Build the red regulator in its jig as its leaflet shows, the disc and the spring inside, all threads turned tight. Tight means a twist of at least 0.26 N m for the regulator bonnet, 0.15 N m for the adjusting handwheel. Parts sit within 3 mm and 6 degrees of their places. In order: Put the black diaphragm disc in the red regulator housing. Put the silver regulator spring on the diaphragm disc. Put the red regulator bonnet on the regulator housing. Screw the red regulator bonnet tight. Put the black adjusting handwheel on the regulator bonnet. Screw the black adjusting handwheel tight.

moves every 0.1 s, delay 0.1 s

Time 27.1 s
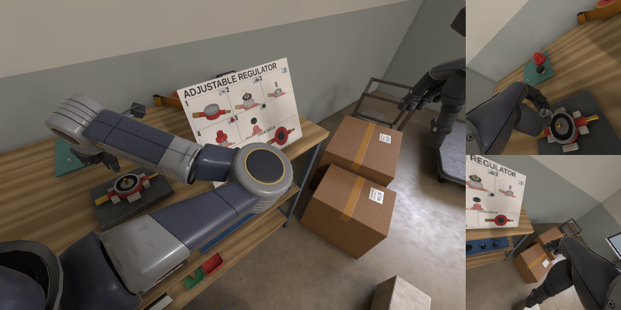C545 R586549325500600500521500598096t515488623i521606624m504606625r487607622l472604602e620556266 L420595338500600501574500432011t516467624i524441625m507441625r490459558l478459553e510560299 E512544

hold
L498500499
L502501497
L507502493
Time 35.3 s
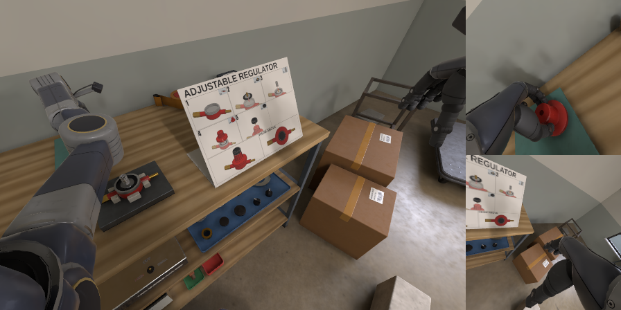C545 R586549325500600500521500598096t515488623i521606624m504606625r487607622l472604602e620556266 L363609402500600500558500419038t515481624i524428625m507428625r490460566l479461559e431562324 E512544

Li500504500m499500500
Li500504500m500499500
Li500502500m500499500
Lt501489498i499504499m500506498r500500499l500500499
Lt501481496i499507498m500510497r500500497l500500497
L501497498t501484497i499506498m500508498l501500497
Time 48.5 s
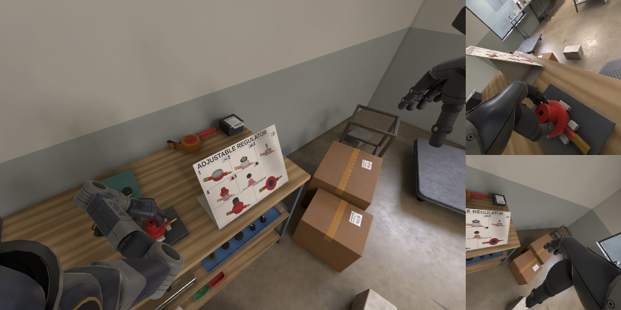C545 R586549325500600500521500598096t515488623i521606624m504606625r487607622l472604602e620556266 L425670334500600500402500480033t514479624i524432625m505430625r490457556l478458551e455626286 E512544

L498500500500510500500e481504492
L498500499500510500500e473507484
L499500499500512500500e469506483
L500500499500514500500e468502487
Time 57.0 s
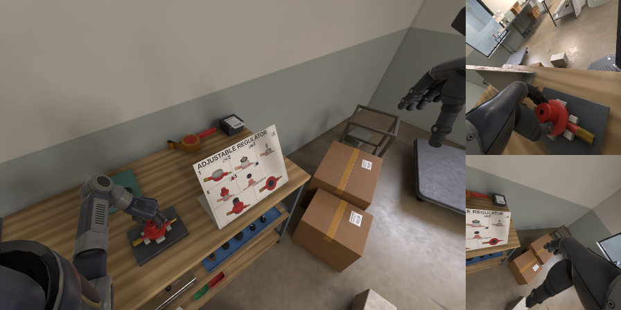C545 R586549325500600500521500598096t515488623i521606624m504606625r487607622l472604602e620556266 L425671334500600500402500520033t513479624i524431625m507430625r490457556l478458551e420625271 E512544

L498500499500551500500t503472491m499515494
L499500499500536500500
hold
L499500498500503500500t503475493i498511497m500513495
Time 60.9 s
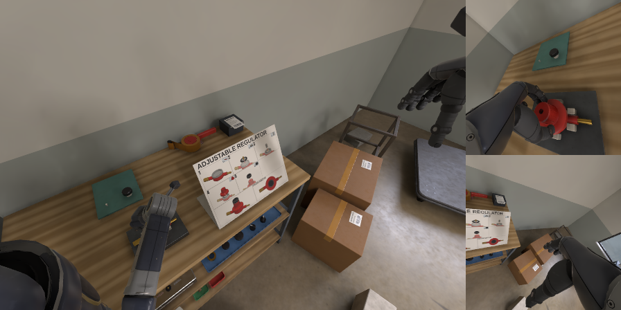C545 R586549326500600500521500598096t515488623i521606624m504606625r487607622l472604602e620556266 L425671335500600501599500485048t515485624i524422625m506421625r490460566l478461559e439634256 E512544

L499498500499472500500
hold
L501499498499499499500
hold
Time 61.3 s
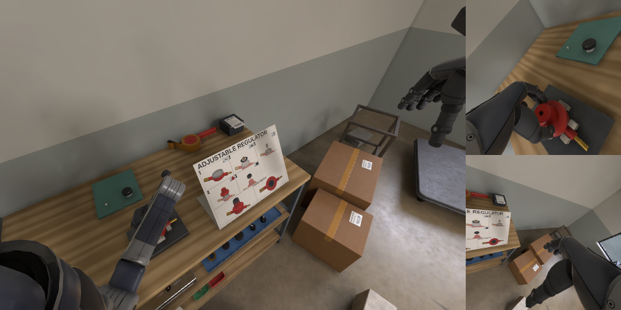C545 R586549325500600500521500598096t515488623i521606624m504606625r487607622l472604602e620556265 L424671335500600500598500519048t515485624i524422625m506421625r490460566l478461559e434631264 E512544

Lt500495500i499505500m500505500
hold
Li500505500m500505500
Lt500496500i500505500m500505500
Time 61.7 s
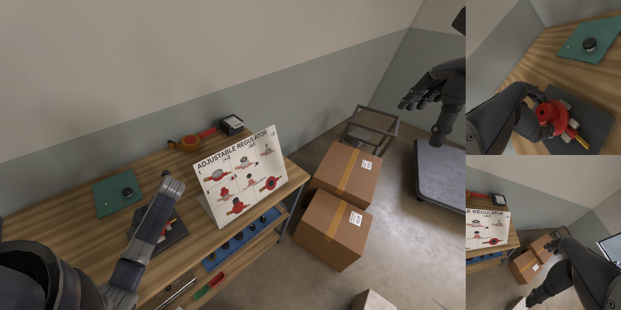C545 R586549325500600500521500598096t515488623i521606624m504606625r487607622l472604602e620556266 L424671335500600500598500519040t515482624i523427625m506426625r490460566l478461559e434631265 E512544

Li500505500m500505500
Lt500501500i500505500m500501500
Lt501494500i500503500m500503499
Lt502481496i499507498m500508497r500500497l501500498
Lt503472493i498511497m499513496
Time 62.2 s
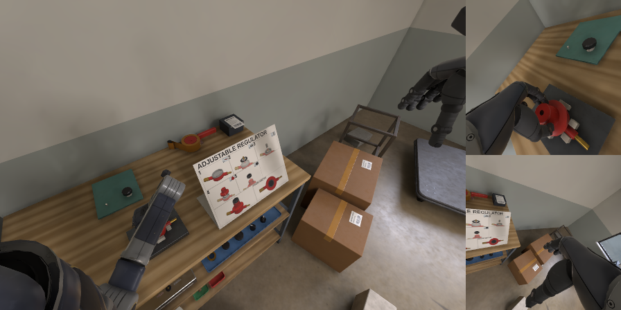C545 R586549325500600500521500598096t515488623i521606624m504606625r487607622l472604602e620556266 L424671335500600500598500519036t515481624i524430626m506428625r490460566l478461559e434631265 E512544

Lt502478494i498509497m499510496l501500497
L499500499500505500500t502477494i498512497m500512496r500500497l501500497
L499501498500525500500t502476494i499513497m500513496
L500501498500543499500t502474493i499514497m500514496r500500497l500500498
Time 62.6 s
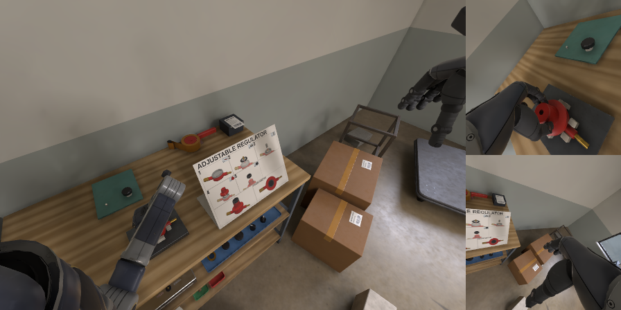C545 R586549325500600500521500598096t515488623i521606624m504606625r487607622l472604602e620556266 L424671335500600500599500510034t515479624i523430625m506429625r490460562l479461556e436633259 E512544

L501500499500546499500t502470491i498515496m500515495r500500497l500500498
L502500500501544500500t501469490i498516496l500500498
L501500500501543501500i498516495r500499497l500499498
L501500499501542501500l500499498
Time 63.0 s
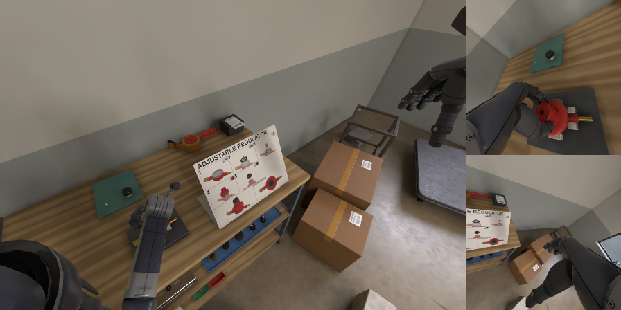C545 R586549326500600500521500598096t515488623i521606624m504606625r487607622l472604602e620556266 L425671336501600499584499445033t516478624i524431625m506429625r490460559l479460553e461634244 E512544

L501500498501541500500
L500501498501541500500
L500500498501542500500r500499499l500499499
L500500498500545500500
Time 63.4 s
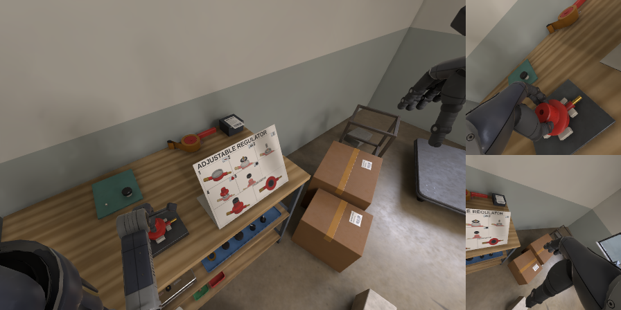C545 R586549326500600500521500598096t515488623i521606624m504606625r487607622l472604602e620556266 L425671335500600499535500406033t515478624i525431625m506429625r490459557l478460552e465633242 E512544

L500501498500549499500
L500500498500552499500r500498499
L500500498500553499500
L500501498500553499500e447498524
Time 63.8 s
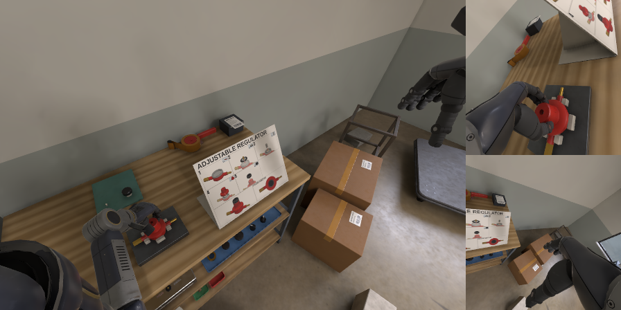C545 R586549326500600500521500598096t515488623i521606624m504606625r487607622l472604602e620556266 L425671335499600500461499408033t515478624i524431625m506429625r490458556l478459551e449635250 E512544

L500501498500553499500
L499500498500553500500
L499500498500553500500
L499501498500552500500
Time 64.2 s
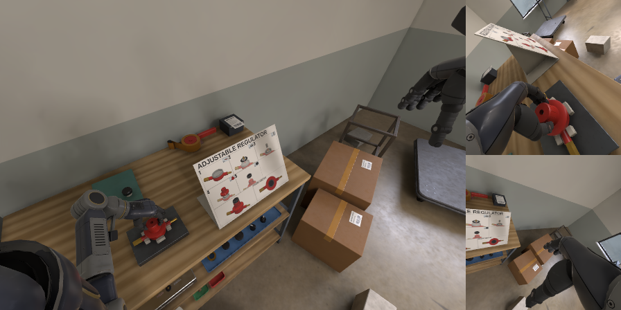C545 R586549326500600500521500598096t515488623i521606624m504606625r487607622l472604602e620556266 L425671335499600500406499466033t515478624i524431625m506429625r490457556l478459551e426630263 E512544

L499501498500552500500
L498501498499552500500
L498501498499552500500
L499500499500540500500e488481527
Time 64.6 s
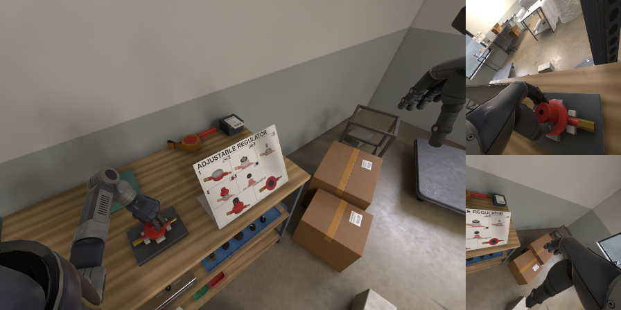C545 R586549325500600500521500598096t515488623i521606624m504606625r487607622l472604602e620556266 L425671334500600500411500545033t514478624i524431625m506429625r490457556l478459551e415620278 E512544

L499500499500519500500
hold
hold
hold
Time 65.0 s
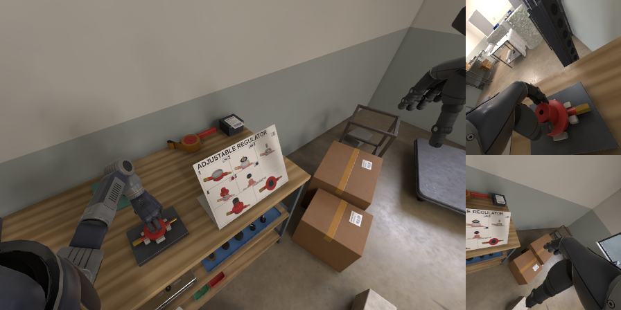C545 R586549325500600500521500598096t515488623i521606624m504606625r487607622l472604602e620556265 L424671334500600500426500567033t514478624i524431625m506429625r490457556l478459551e413617281 E512544

Lt501484496i499508498m500508497
Lt501500500i500501500m500501500
Lt500501500i500498500m500499500
Lt500502500i500497500m500497500
Lt500503500i500496500m500496500
Lt501506500i500493500m500494500r500501502l500501501
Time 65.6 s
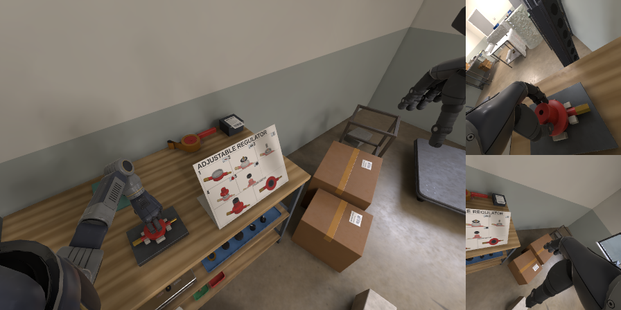C545 R586549325500600500521500598096t515488623i521606624m504606625r487607622l472604602e620556266 L424671334500600500426500567039t514481624i525428625m506426625r490457556l478459551e414618281 E512544

L500500499t501505500i499494500m500495500r500503503l501503503
Lt501502500m500497500r500502506l501502505
Lr500501504
Lm500501500r500500503l500500503
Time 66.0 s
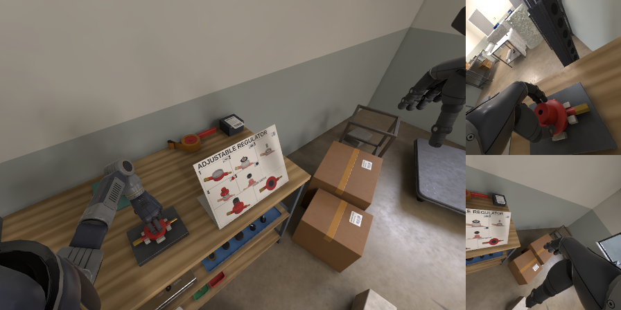C545 R586549325500600500521500598096t515488623i521606624m504606625r487607622l472604602e620556266 L424671334500600500425500567049t515485624i524422625m506421626r490459561l479461555e414618281 E512544

L501500499500488500500r500500502
L501500499500467500500r500500502l500500502
L500499498501452500500r500500502
L500499498501448500500r500500502l501500502
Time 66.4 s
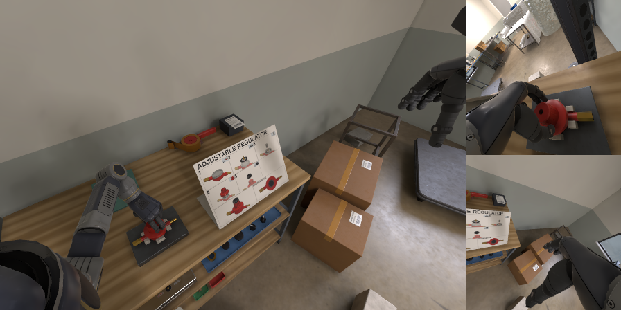C545 R586549325500600500521500598096t515488623i521606624m504606625r487607622l472604602e620556265 L425671334500600500404500528048t515485624i524422625m506422625r490459563l478461558e417623272 E512544

L501499499500448500500r500500502
L501499499500448500500r500500502
L501499500500448500500l500500501
L501499500500448500500
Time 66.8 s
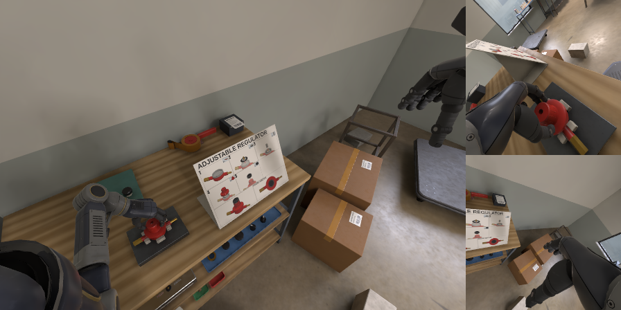C545 R586549326500600500521500598096t515488623i521606624m504606625r487607622l472604602e620556266 L425671335500600500414500450048t515485624i524422625m506422625r490460566l479461559e433632258 E512544

L501500500500448501500
L500500500500448501500
L500499499500448500500
L500499499500448500500
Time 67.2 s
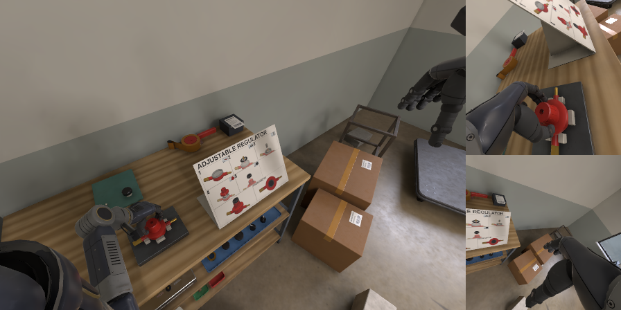C545 R586549326500600500521500598096t515488623i521606624m504606625r487607622l472604602e620556266 L425671335501600499477500403048t515485624i524422625m506422625r490460566l479461560e455634247 E512544

L501500500500450501500e535494483
L501500501500455501500
L500500501500458501500
L501500501500459501500e502500500
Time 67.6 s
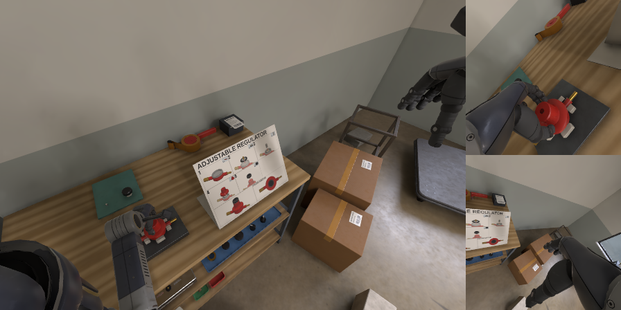C545 R586549326500600500521500598096t515488623i521606624m504606625r487607622l472604602e620556266 L424671335501600500548499412048t515485624i524422625m506422625r490460566l479461560e466632241 E512544

L501500501500460501500
L500500500499460500500
L499501500499460500500
L497502498499459500500
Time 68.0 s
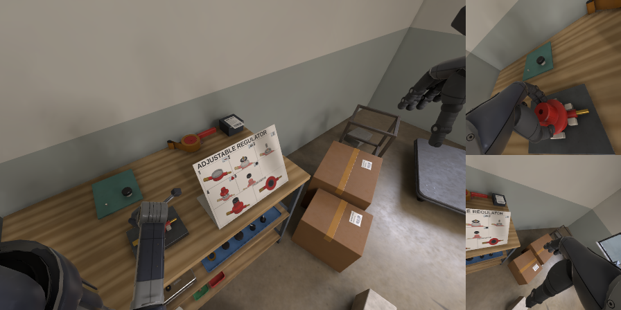C545 R586549326500600500521500598096t515488623i521606624m504606625r487607622l472604602e620556266 L425671336501600500590499456048t515485624i524422625m506422625r490460566l479461560e453634246 E512544

L496501497499456500500
L497500498499453501500
L499498500499466500500
L501497500499486499500
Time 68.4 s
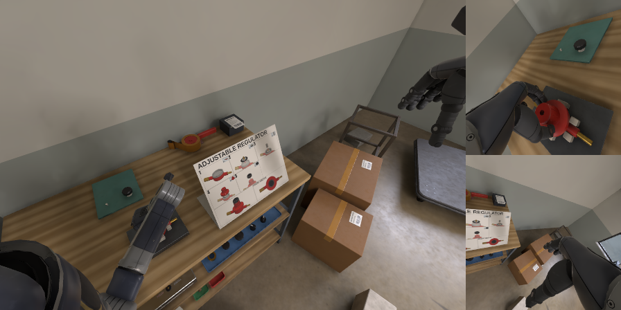C545 R586549326500600500521500598096t515488623i521606624m504606625r487607622l472604602e620556266 L424671335499600501599500516048t515485624i524422625m506422625r490460566l479461560e433631264 E512544

hold
L500499498500500500500
L500500499
hold
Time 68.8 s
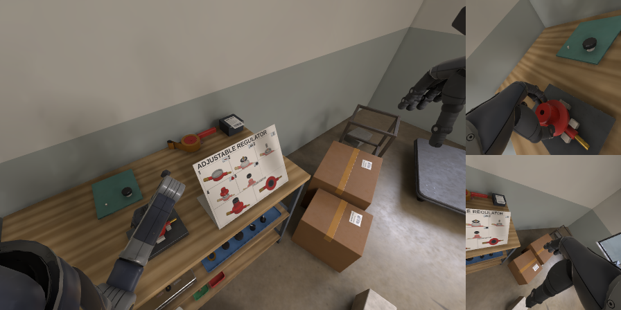C545 R586549325500600500521500598096t515488623i521606624m504606625r487607622l472604602e620556266 L424671335500600500598500519048t515485624i524422625m506422625r490460566l479461560e432631265 E512544

hold
hold
Lt500495500i500505500m500505500
hold
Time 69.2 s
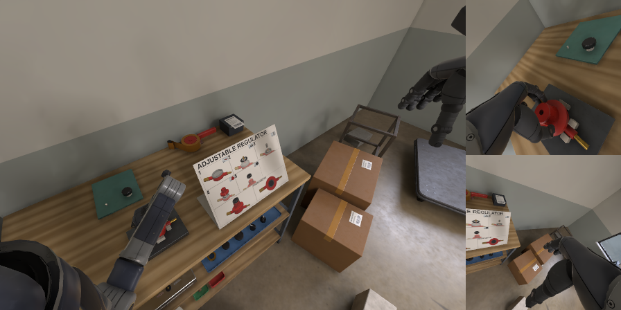C545 R586549325500600500521500598096t515488623i521606624m504606625r487607622l472604602e620556266 L424671335500600500598500519046t515484624i524423625m506423626r490460566l479461560e432631265 E512544

Li500505500m500505500
Lt500496500i500505500m500505500
Lt500496500i500505500m500505500
Lt500501500i500505500m500501500
